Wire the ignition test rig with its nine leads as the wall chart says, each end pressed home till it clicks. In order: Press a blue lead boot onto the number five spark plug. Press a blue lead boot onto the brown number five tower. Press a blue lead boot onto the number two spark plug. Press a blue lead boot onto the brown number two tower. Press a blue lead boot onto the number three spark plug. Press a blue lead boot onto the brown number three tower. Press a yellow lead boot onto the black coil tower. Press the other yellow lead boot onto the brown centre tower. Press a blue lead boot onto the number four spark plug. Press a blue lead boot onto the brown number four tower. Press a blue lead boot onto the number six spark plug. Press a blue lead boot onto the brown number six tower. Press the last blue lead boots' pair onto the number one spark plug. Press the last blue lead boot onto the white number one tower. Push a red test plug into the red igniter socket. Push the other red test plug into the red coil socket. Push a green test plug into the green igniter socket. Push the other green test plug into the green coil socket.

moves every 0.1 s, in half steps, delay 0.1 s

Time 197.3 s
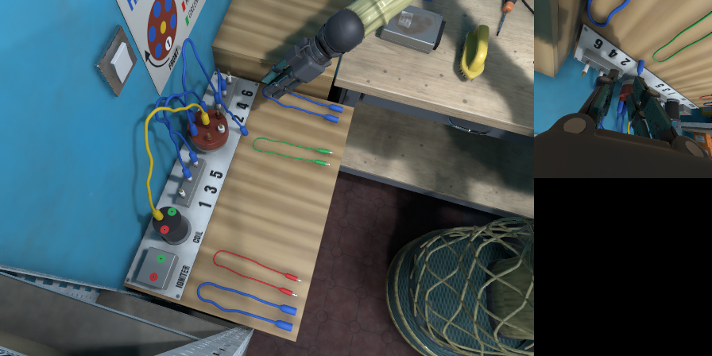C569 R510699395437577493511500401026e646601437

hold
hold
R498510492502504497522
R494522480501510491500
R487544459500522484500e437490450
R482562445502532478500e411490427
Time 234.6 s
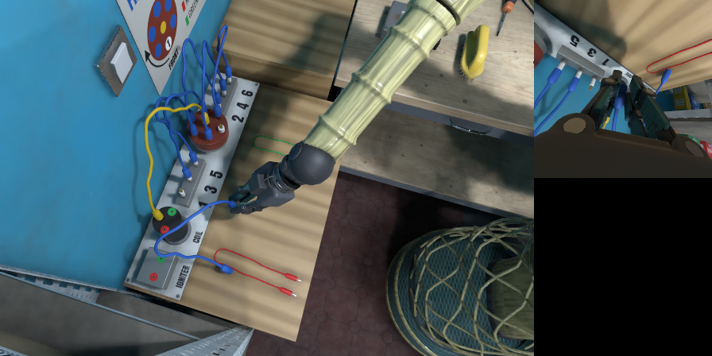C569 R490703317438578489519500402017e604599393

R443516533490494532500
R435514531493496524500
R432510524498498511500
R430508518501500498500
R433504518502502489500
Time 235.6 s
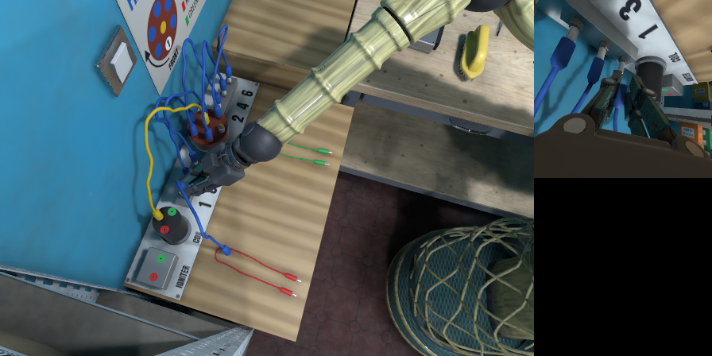C569 R460707330428568483523500403017e595610386

R495500501
R498498499
hold
hold
hold
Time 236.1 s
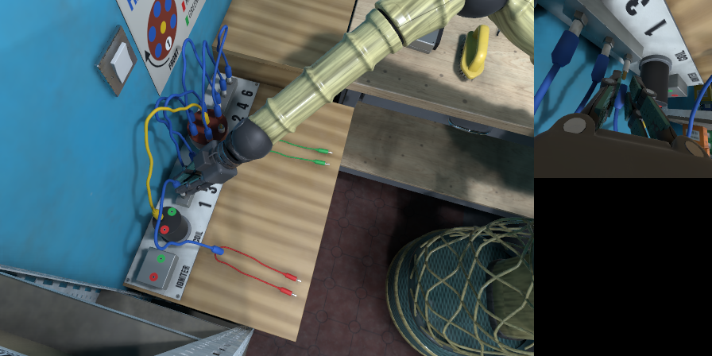C569 R457707331430569483524500403017e594612386

hold
hold
hold
R500508500
R498516499497500501500
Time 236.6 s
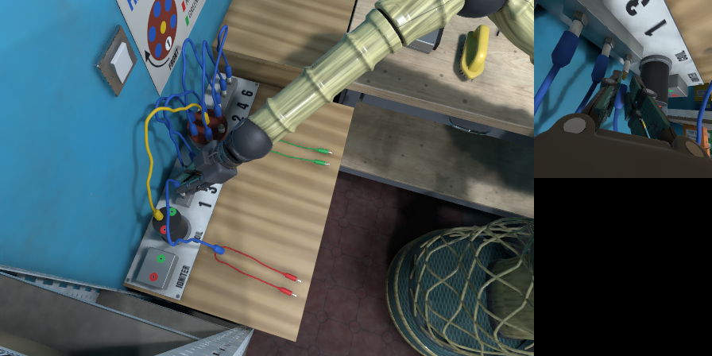C569 R457707331430569483524499403017e594612386

R498524499
R500526500
R500524500
R501528498
R500530500
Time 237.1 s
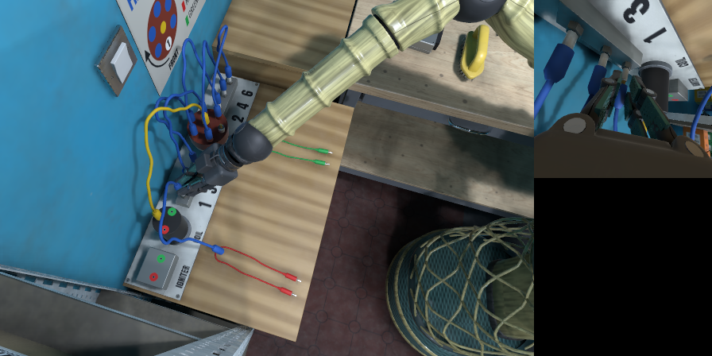C569 R457712331429568482524498403017e592614384

R500534500
R500532500
R500524500
R500512500e499506502
R500500500e499502502
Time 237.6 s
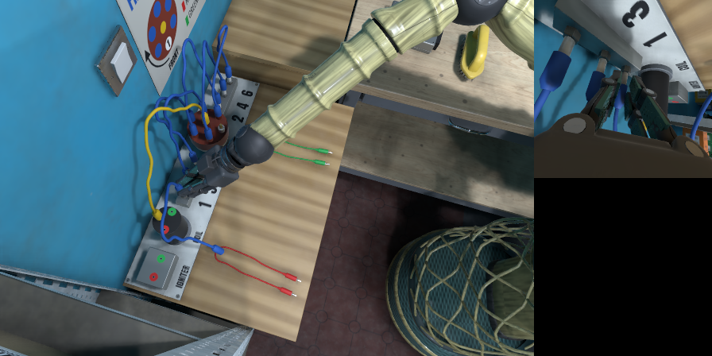C569 R457714331428567481524499403017e592615384

R498498499e501502503
R499496497
hold
hold
hold
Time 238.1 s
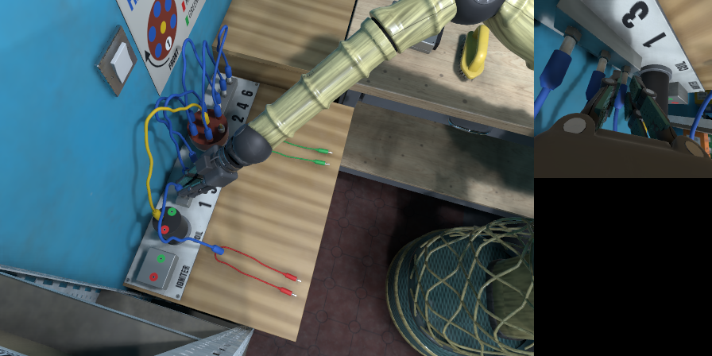C569 R457714331430569482524499403017e592615385

R500498500500500500510
hold
hold
R500500500
R502500501
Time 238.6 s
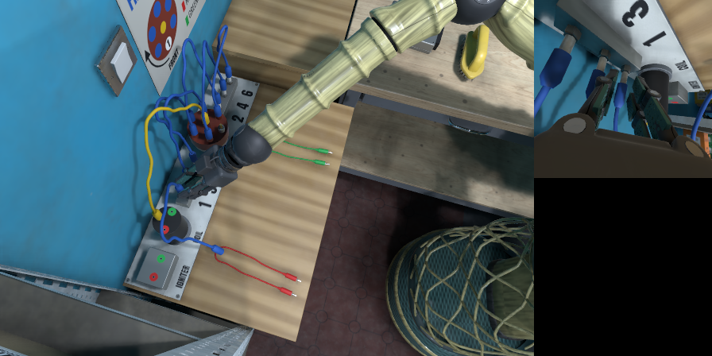C569 R457713331430569482524499403027e592615384

R511496502
R523492505
R542486507
R557478506501500498500
R567470489501500494500
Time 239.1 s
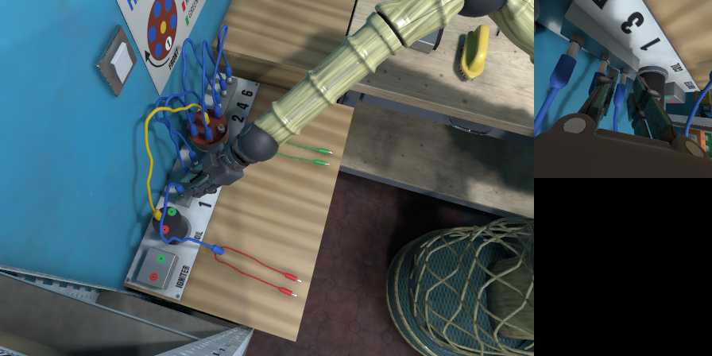C569 R462712332429569482523499403027e595611387

R571462468503500490500
R573458449505500489500e526440492
R572456443506500487500e524442484
R560464452505500489500e518454483
R542474462503498490500
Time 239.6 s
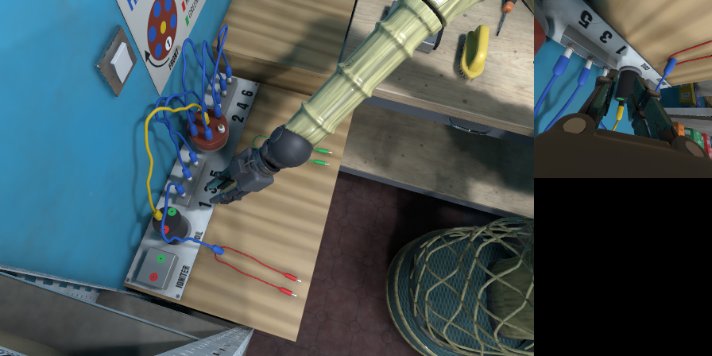C569 R480702323435574484523499403027e602596388

R522486479
hold
R501498498
hold
R501500498
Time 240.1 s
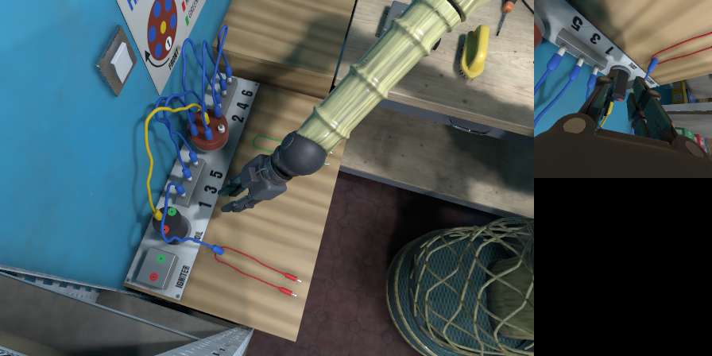C569 R486699318438577485524500403027e604591386

hold
hold
hold
R499510486502510492521
R499526467505520484500
R499546441505532473500e454524418
